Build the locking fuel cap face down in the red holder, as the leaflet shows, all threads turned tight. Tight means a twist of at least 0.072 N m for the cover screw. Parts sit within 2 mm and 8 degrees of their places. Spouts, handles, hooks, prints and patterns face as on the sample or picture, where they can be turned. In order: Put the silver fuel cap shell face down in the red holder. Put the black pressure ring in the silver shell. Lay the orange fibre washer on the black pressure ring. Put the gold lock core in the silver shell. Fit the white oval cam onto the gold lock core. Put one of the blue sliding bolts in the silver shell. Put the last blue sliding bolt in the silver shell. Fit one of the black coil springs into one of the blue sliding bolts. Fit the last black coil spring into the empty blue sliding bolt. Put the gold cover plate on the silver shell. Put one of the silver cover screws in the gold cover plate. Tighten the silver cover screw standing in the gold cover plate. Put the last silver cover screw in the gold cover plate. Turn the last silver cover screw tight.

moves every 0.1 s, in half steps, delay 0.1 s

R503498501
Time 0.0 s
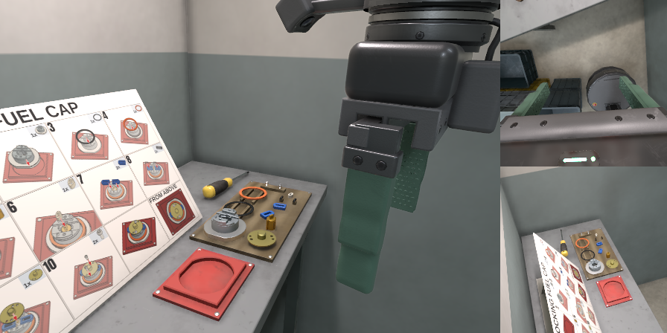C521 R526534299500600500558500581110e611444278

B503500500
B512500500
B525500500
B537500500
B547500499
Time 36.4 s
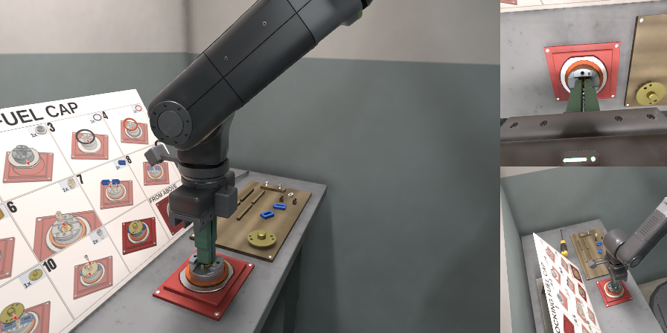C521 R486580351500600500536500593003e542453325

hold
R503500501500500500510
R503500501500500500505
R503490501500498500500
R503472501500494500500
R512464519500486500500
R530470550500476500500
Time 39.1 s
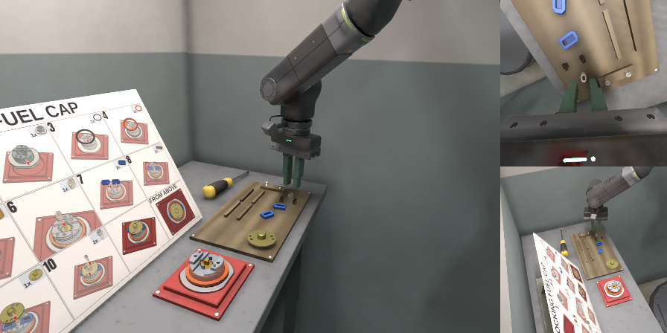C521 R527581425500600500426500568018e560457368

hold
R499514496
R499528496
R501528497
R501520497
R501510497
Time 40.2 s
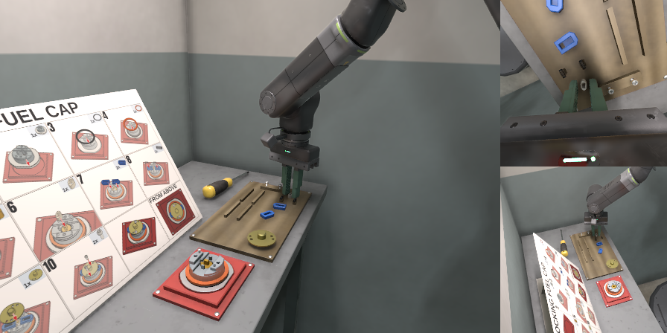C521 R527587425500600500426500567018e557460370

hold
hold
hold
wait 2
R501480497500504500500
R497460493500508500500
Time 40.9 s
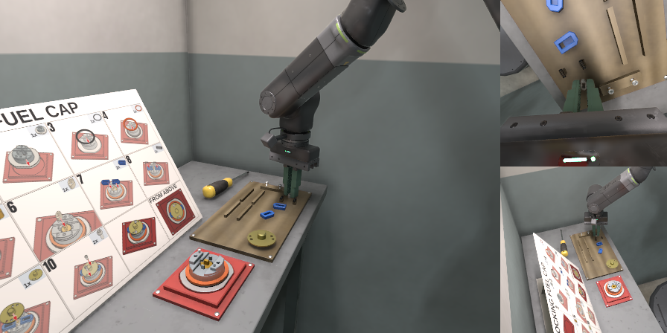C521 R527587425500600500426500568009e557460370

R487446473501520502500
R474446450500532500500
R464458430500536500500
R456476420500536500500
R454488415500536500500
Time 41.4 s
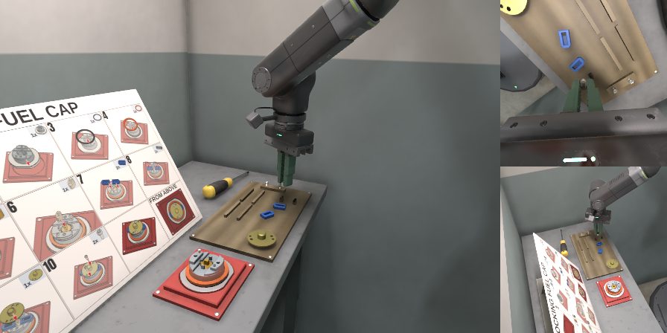C521 R520575413500600500445500584009e559452360

R454496415498536501500
R455498417498538501500
R457498416500538500500
R456498414500536500500
R456498414498536501500
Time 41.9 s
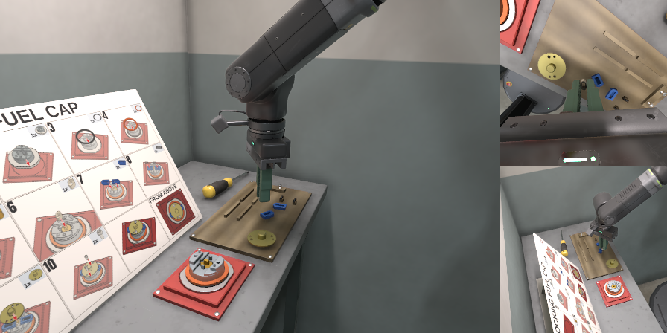C521 R507574390500600500478500598009e555449346

R455498417498538501500
R455498417501538502500
R455500417501536502500
R457500416498536501500
R457504418498538501500
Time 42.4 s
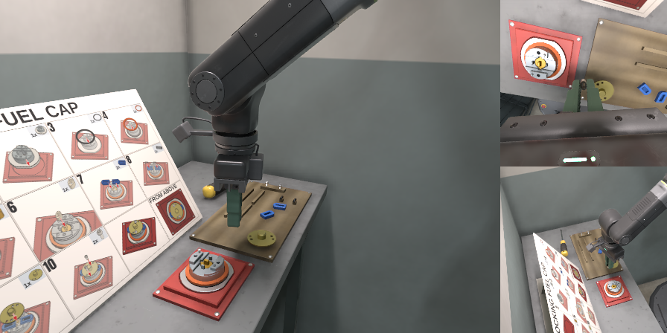C521 R494574366500600501513499599009e549448334

R459506422500536500500
R472514444500526500500
R486520469498516501500
R494514490498508501500
hold
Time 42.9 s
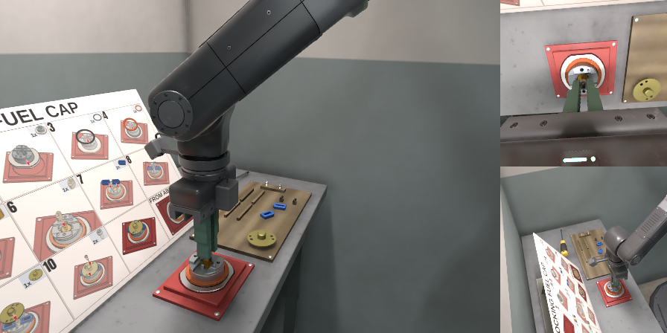C521 R486577351500600500537500593009e544451325

hold
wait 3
R504498500
hold
R503498501
hold
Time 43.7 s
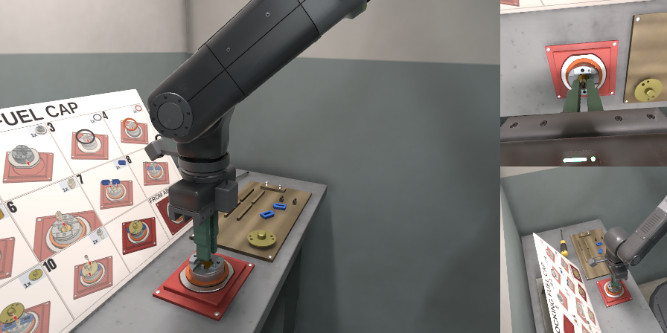C521 R486578351500600500538500593009e543451325

hold
R502504499
R502510499500498500500
R502512499
R502510499
hold
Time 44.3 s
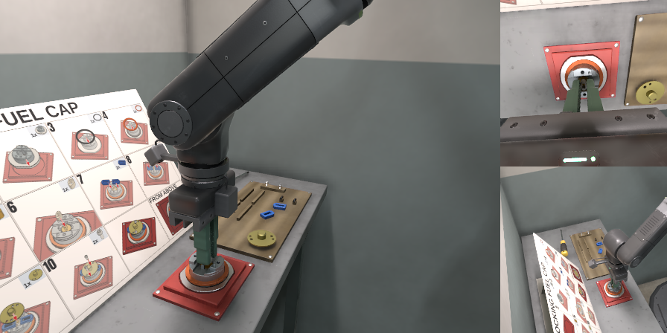C521 R486580351500600500537500593009e542452325

R503500501
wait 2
R502500499501500502503
hold
R503496501
R503482501
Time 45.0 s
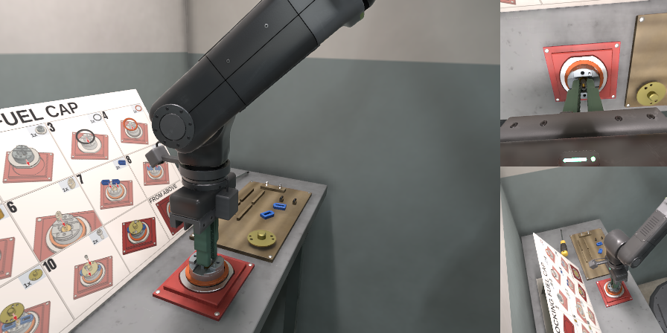C521 R486580351499600500537500593009e542452325

R507466506500498500500
R523464536
R538474569500498500500
R547484587500496500500
R550492590500496500512
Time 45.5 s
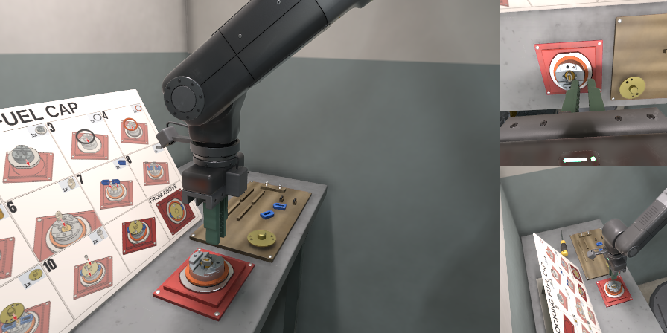C521 R490574359500600500536500593012e547449329

R550496590500496500500
R549498588500496500500
R549500588500496500500
R549500588502496499500
R550500590502496499500
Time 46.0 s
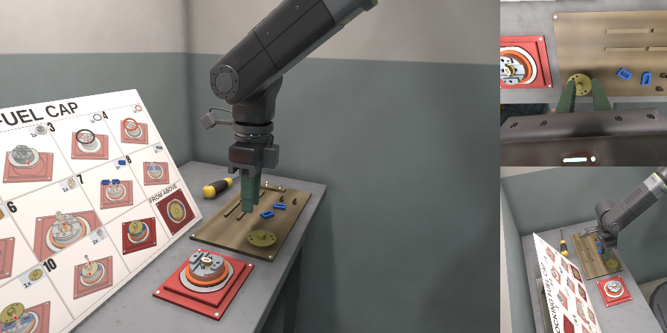C521 R503573384499600499532501595024e553448342

R549504588502496499500
R546514585500496500500
R542522576
R528530549502498499500
R512532521502498499500
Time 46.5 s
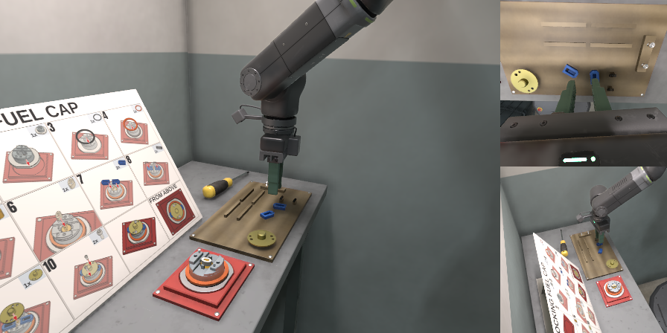C521 R516576408499600499528501596024e557452356

R504520505
hold
hold
hold
hold
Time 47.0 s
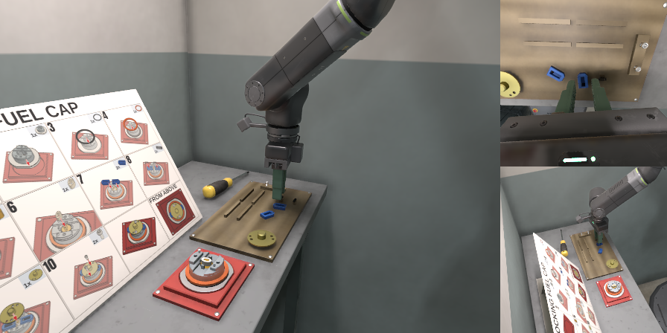C521 R518581411500600500528500596024e555455360

hold
R501498497
R500498496
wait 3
R500514500
R499528498
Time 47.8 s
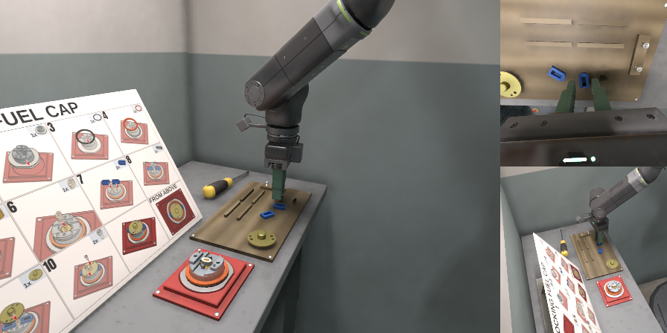C521 R518581411500600500528500596024e555454359

R499530498
R501522497
R502510499
hold
hold
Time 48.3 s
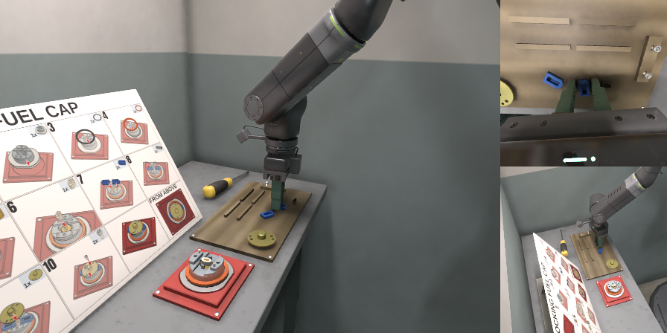C521 R517587411500600500528500596024e553458361

R501498497500500500490
hold
R502500499
hold
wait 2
R501484497
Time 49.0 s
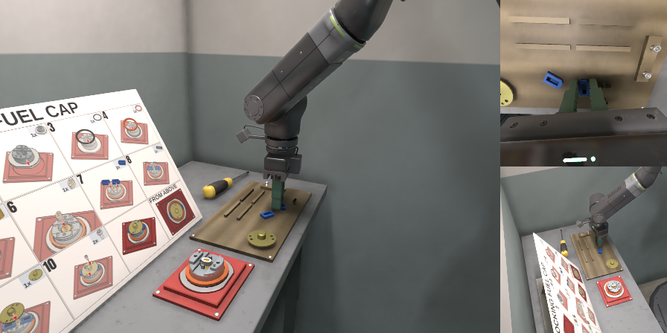C521 R517587411500600500528500596017e553458362

R498464494500494500500
R489448476500478500500
R477444453500462500500
R467454431500452500500
R460472419500448500500
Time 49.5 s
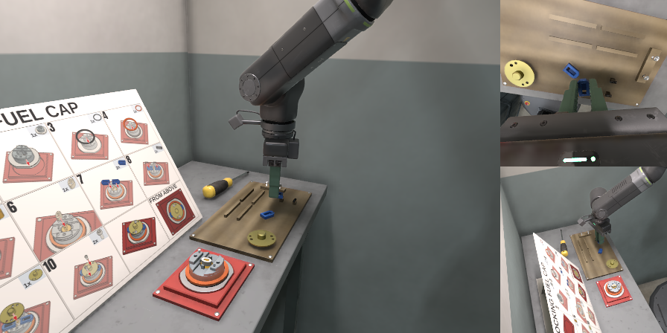C521 R514576404500600500507500600017e555452355

R457488412500446500500
R454494410500446500500
R455498412500448500500
R455498412501448502500
R455498412499448503500
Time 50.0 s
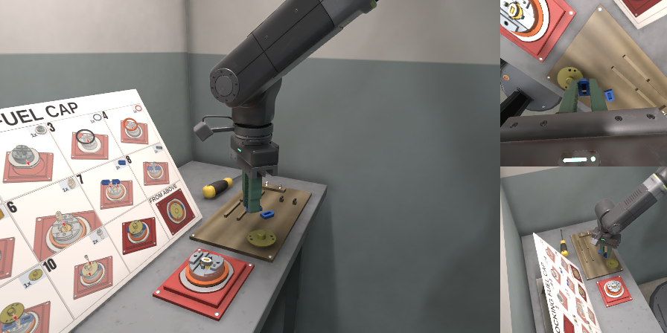C521 R501574380500600500457500590017e552448341

R455498412498448501500
R455500412500446500500
R455500412500446500500
R458504415500450500500
R464508424498454501500
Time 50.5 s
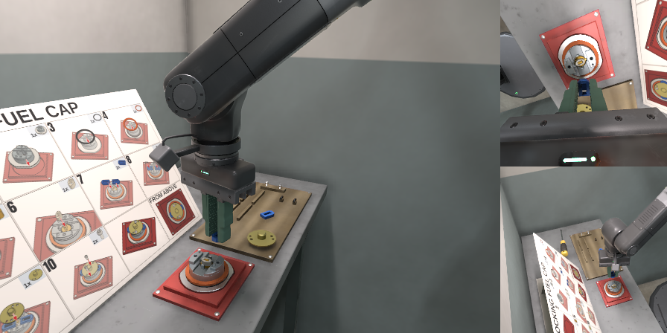C521 R488574355500600501418500557017e547449328

R475516447498466501500
R488518475500480500500
R496512491
R501504497499498503500
R503498501
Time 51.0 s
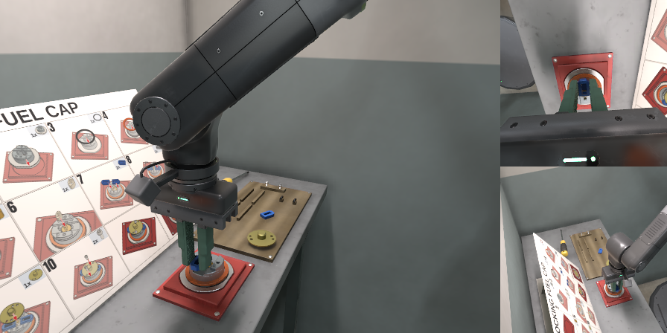C521 R483578345500600500407500538017e542452321

hold
R503498501
hold
hold
R503500503
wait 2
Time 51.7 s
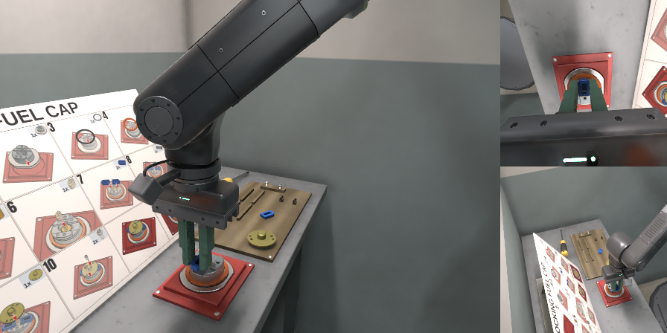C521 R483578346499600500407499537017e543452322

hold
R504502499
R504506499
R502508499
R500510500
R503510501
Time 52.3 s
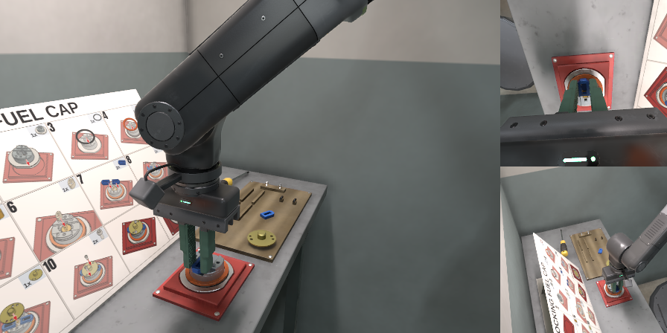C521 R483579345499600500407500537017e542452322

R503508501
hold
hold
R502500499500500500503
hold
R502498499
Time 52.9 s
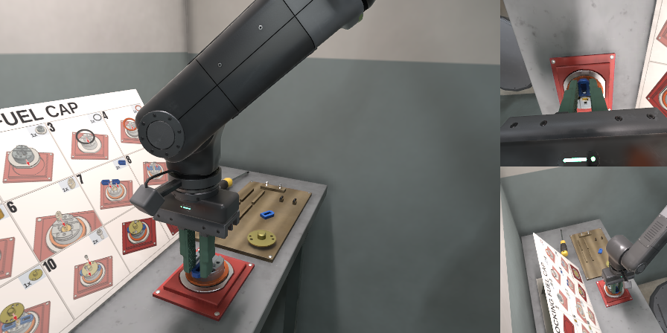C521 R483581346499600500407499537017e541453322

R503484501
R505466507500502500500
R519462531500510500500
R533468558500518500500
R542480576500522500500
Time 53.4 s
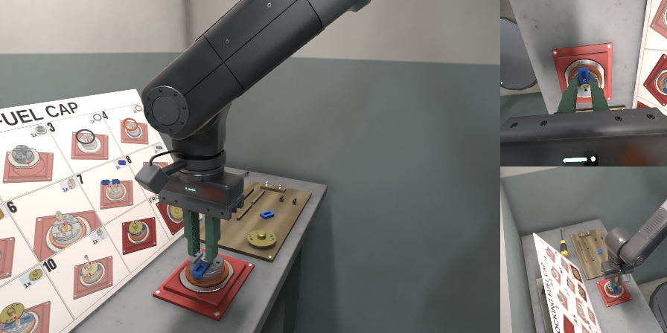C521 R485576348500600500409500540020e544450323

R546490585500524500504
R547496587500524500500
R549498586500522500500
R549498586500522500500
R547498587502522499500
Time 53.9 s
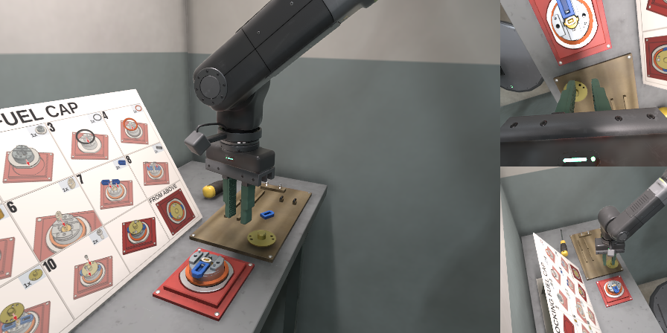C521 R498573374500600499421500561024e551448335

R546500585502522499500
R546506585500524500500
R545514581500522500500
R541524572502520499500
R526530546502516499500
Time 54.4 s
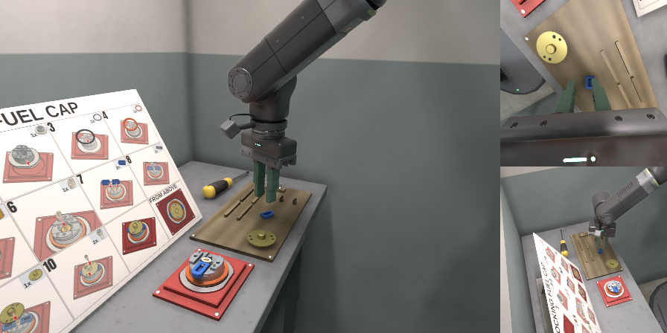C521 R509575395499600499434500575024e555450349

R512530519500510500500
R503518503
R502504499
hold
hold
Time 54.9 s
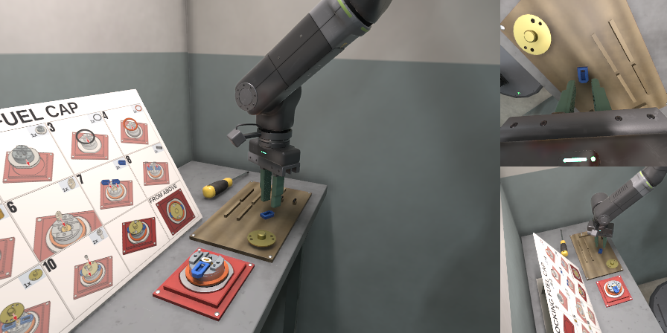C521 R513581402500600499441500581024e553453354

hold
hold
R499500498
hold
R501498497
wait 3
R500514500
R499528498
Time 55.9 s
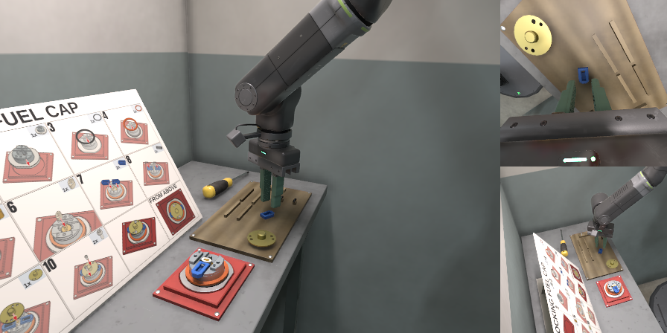C521 R513581401500600500441500580024e553453354

R501530497
R502520499
R502510499
hold
hold
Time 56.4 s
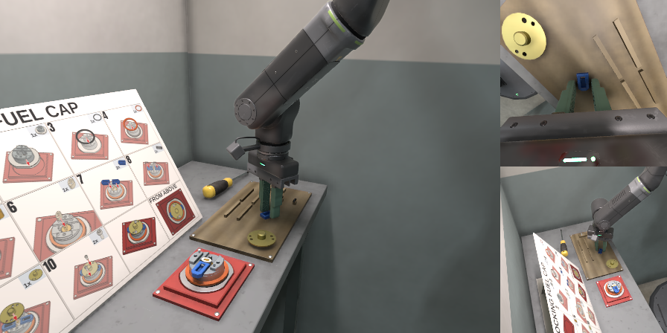C521 R512587401500600500441500580024e550457356

R502498499500500500490
hold
hold
hold
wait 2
R501484497
